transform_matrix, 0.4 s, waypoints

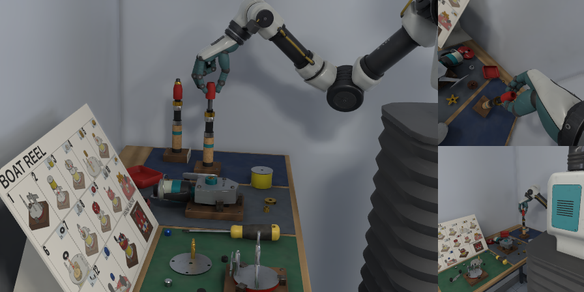R 516 -366 1040, 0 0 -100, 100 7 0, 18, tips 14 31 124, 24 63 125, 6 64 125, -10 43 56, -22 42 51. Base. Camera 564 1038 1334, -5 -95 -31, -100 4 4
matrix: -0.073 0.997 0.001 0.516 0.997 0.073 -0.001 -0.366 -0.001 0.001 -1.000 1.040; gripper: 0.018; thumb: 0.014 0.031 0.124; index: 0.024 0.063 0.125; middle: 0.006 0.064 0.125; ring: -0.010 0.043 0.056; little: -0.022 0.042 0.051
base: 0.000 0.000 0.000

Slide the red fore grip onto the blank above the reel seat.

matrix: -0.073 0.997 0.000 0.515 0.997 0.073 -0.002 -0.366 -0.002 0.000 -1.000 1.011; gripper: 0.003; thumb: 0.016 0.047 0.119; index: 0.022 0.054 0.123; middle: 0.006 0.055 0.122
